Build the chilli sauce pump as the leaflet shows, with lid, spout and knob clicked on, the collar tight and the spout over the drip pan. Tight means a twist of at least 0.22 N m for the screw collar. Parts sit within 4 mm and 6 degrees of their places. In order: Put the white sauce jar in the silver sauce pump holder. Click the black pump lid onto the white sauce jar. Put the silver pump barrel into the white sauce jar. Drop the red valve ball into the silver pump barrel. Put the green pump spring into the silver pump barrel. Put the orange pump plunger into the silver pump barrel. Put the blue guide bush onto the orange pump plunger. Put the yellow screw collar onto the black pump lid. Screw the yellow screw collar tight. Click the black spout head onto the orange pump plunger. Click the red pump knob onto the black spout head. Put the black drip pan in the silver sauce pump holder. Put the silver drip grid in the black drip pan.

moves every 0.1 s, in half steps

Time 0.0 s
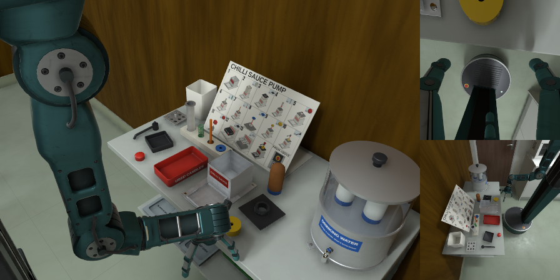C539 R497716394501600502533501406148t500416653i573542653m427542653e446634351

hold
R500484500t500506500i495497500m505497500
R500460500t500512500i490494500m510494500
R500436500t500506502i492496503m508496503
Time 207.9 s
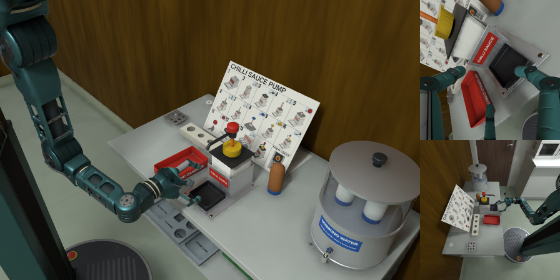C539 R483703449555558560460582458098t500443653i550529652m450529652e392668445

R455486594484466513500i489494500m511494500
R465490600483464511500t500504500i489494500m510494500
R473494603483462511500t500505500i490494500m510494500
R478496607482462509500t500510500i490494500m510494500
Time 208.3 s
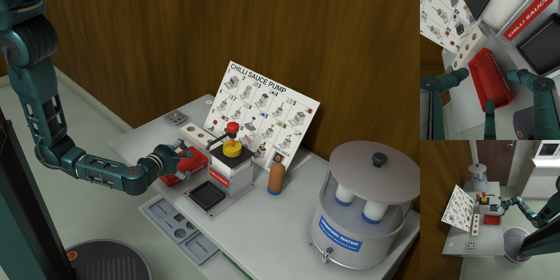C539 R474701469535569563466572439075t500449652i538522652m463522652e387667446

R483500609479464508500t500512500i490494500m510494500
R487502612479464508500t500512500i490494500m510494500
R491502612480466505500t500511500i490494500m510494500
R495504610479468504500t500512500i490494500m510494500
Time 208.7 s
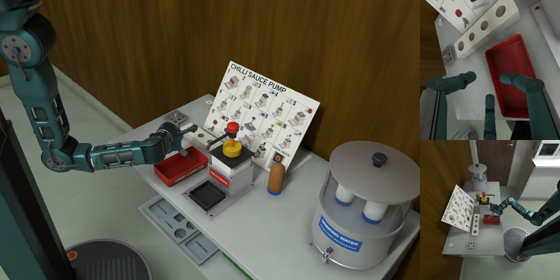C539 R470701491515580558480560422048t500463652i526515652m474515652e394668444

R496506612479470504500t500511500i494497500m506497500
R496506612479472504500t500511500i495497500m504497500
R496506614480476501500t500501500i498499499m502499499
R496506614479478499500t500505498i490494496m510494496
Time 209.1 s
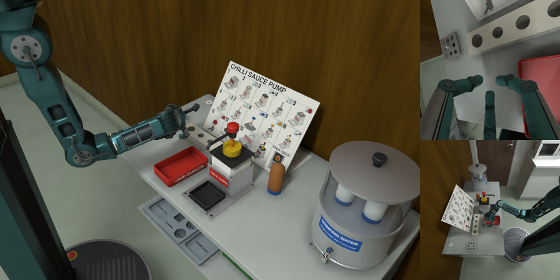C539 R468703516501590545498545410026t500477652i518510652m482510652e407667449

R496506614479478499500t500504500i498499500m502499500
R496506614479480499500t500504501
R496506614479482499500t500502501
R494506613479482497500t500503499i496498499m504498499
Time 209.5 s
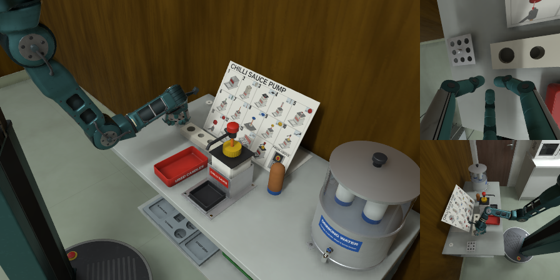C539 R467705539496595530512530405020t500480653i515509652m485509652e420661465

R492504609483482497500t500502500i501501500m499500500
R490504606487484497500t500501500
R489502590492488497500
R489500572496490497500
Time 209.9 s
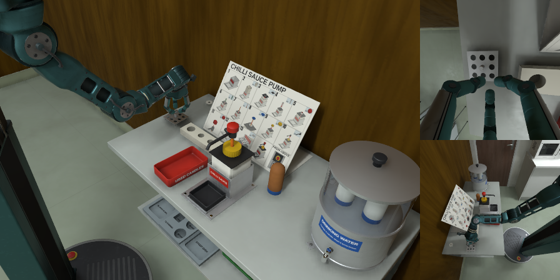C539 R465706561495598518523519405019t500482652i516509652m485509652e429650484

R495500538
R498500514
R500500500
hold
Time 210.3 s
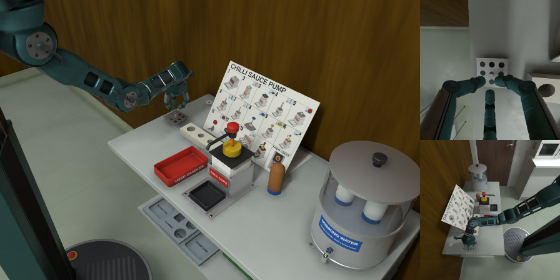C539 R464706566495598518526519405020t500482652i516509652m484509652e430646488

hold
hold
R501516502
R500534504
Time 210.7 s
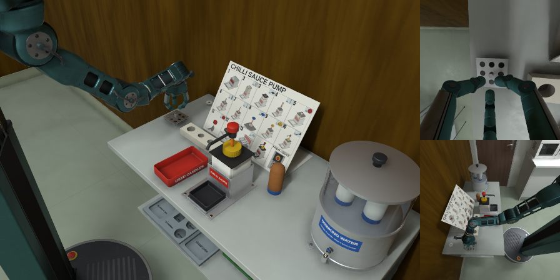C539 R464707566495598518526519405020t500482652i516509652m484509652e430646488

R497546508
R497546508
R499538507
R499528503
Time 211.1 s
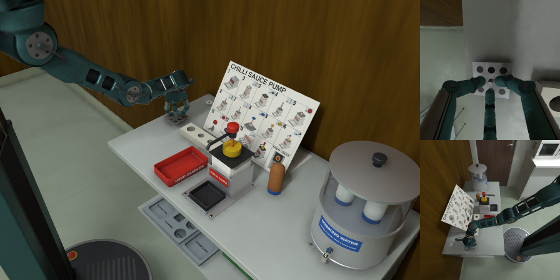C539 R464716567495598518526519405020t500482652i516509652m484509652e432642491

R501514502
hold
R500500500
Ri500500501
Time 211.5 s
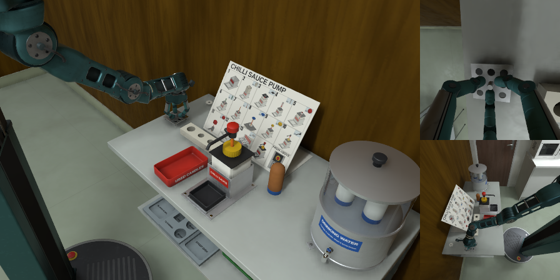C539 R464718568495598518526519405020t500482652i516509652m484509652e433641492

Rt500502500i499499500m501499500
Rt500504500i497498500m503498500
Rt500504500i496498500
Rt500504500m503498500
Rt500504500i496498500m504498500
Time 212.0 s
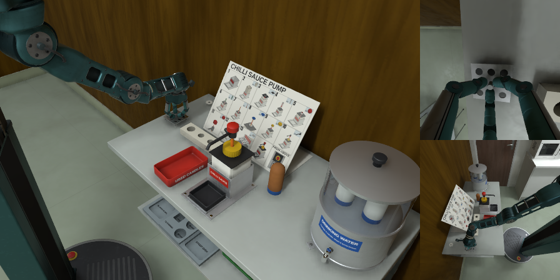C539 R464718568495598518526519405012t500486652i512507652m487508652e433641492

Rt500504500i496498500m499500500
Rt500499500i496498500
Rt500504498i495497497m506497497
Rt500508495i491495494m511493494
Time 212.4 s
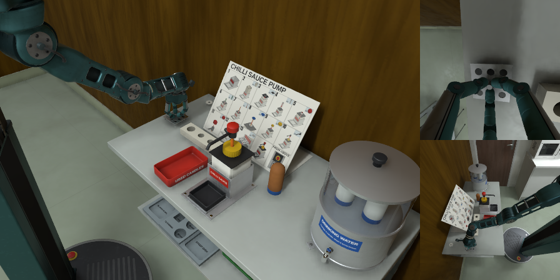C539 R464718568495598518526519405010t500487653i510506652m487508652e433641492

Ri493496495m511494495
R500498500t500509495i491495494m511494494
R500492500t500509496m510494495
R500484500m510494495
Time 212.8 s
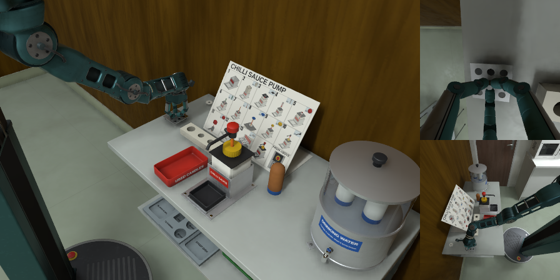C539 R464718568495598518526519405007t500488652i509505651m488507652e433642492

R500472500m511493494
R499464494
R495470471500504500500
R492478444501508502500t500510495i490493494m512492493
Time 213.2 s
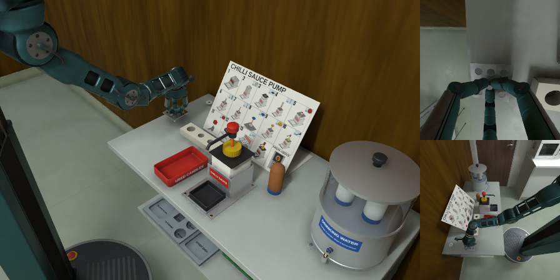C539 R464711566495598518525519405007t500489652i509505651m488507652e430646488

R488484414503516501500t500511494i489492493m514491492
R487480399503520501500t500512494i487492492m515490491
R487480390502524499500i488492492m515490491
R491480388504528498500i488492492m515490491
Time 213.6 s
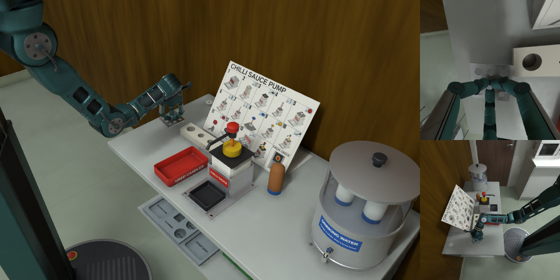C539 R461708546498598521512521403007t500489652i509505651m489507652e419660470

R495484388504530500500i488492492m514490491
R497486387503532501500i488492492m514490491
R502488387503534501500i488491492m514490491
R504490388502538499500i488491492m514490491
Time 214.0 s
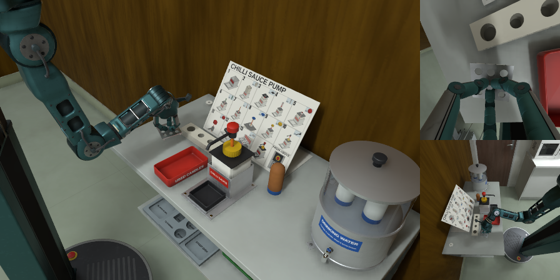C539 R460705526502597524492524403007t500489652i509505651m489507652e406666453

R509490388502540499500i488491492m514490491
R511492387504542498500i488491492m514490491
R516496389503546496500i488491492m514490491
R520498389501548497500i488491492m514490491
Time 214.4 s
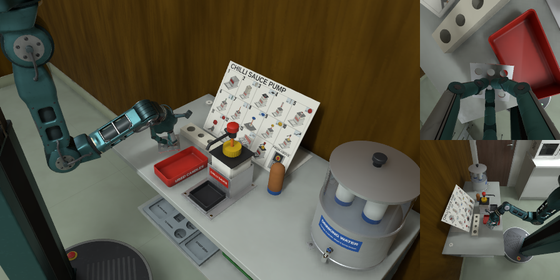C539 R463703499511596525461527412007t500489652i509505651m489507652e392668443

R525498389501550497500i488491492m514490491
R528502390502552499500i489491493m514489491
R533506392501554497500i489491493m514489491
R538508394501556497500i489491493m514489491
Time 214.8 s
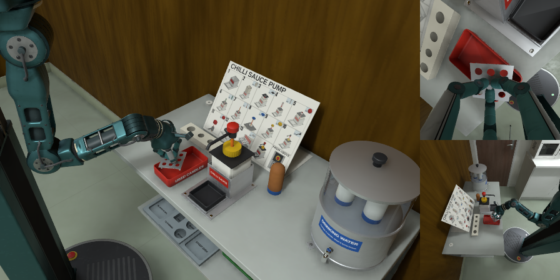C539 R468703477520596521433529432007t500489652i509505651m489507652e381667441

R543510394500556496500i489491492m514489491
R549512397500554496500i489491492m514489491
R554516402501550497500i489491492m514489491
R558518406501546497500i489491493m514489491
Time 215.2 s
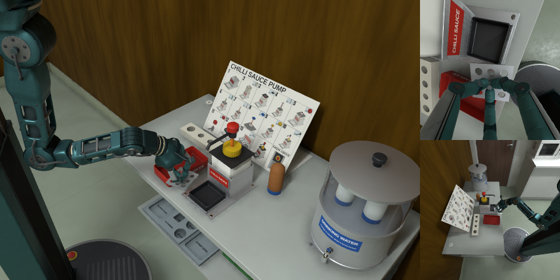C539 R476704458528595514414531458007t500489652i509505651m489507652e381667444

R556518420499536498500i489491493m514489491
R547516438499524498500i489491493m514489491
R527510464499514498500i489490492m514489490
R509504487i489490492m514489490
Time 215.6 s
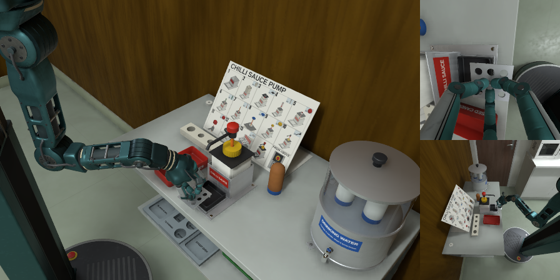C539 R487708442531595508407532480007t500489652i509505651m489507652e388667445

R502500499497500499500t500512493i489490492m514489490
Ri489490492m514489491
Ri489490492m514489491
R504500503i489490492m514489491
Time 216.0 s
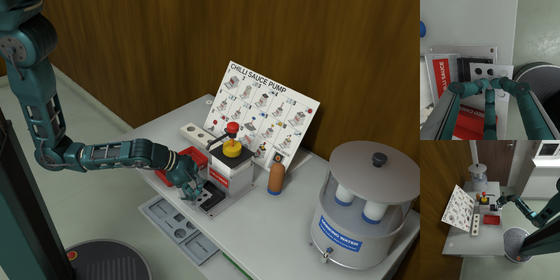C539 R487708442531595507408532480006t500489652i509505651m489507652e388667445

R516500514504498504500t500512494i489490492m514488491
R533500526506494508500i489490492m514488491
R544504534507494510500i490490493m514488491
R543508537506496508500i490490492m514488490
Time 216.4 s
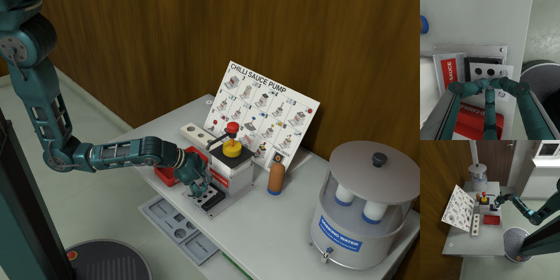C539 R491708446528596510407529478007t500489652i509505651m489507652e396668444

R533514530504498507500i490490492m514488490
R521518519499498507500i490490492m514488490
R512524510497498508500i490490493m514488491
R504526503495500507500i490490493m514488491
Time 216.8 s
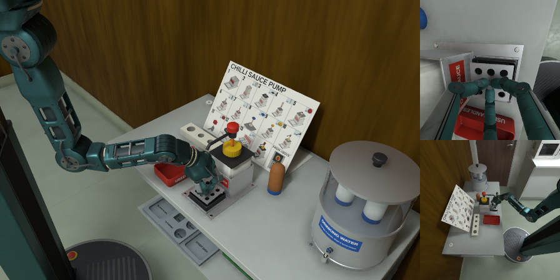C539 R497713451521597512406523477006t500489652i509505651m489507652e403667443

R500522500495500507500i490490493m513488491
R499516498i490490493m514488491
R500508500499500503500i490490493m514488491
Ri490490493m513488491
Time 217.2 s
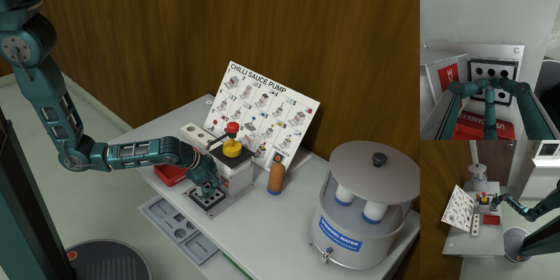C539 R497716451518598509405519476007t500489652i509505651m489506652e405667444

Rt500513493i490490493m513488491
Ri490490493m513488491
Rt500510495i493492495m510491493
R500500500t500503498i497497498m504497498
R500498500t500499500i501500500m499500500
Rt500499500i501501500
R500496500t500499500i502501500m499501500
R500492500t500498500i502501500m498501500
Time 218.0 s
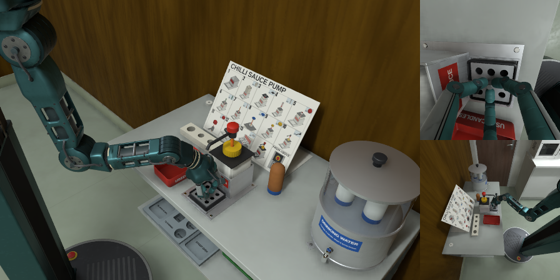C539 R497716451517598509405519476010t500487652i511506652m487507652e405667444

R499486498t500494500i505503500m495503500
R496476497t500488500i510506501m490506500
R492468493t500488500i512507501m490506500
R473472478
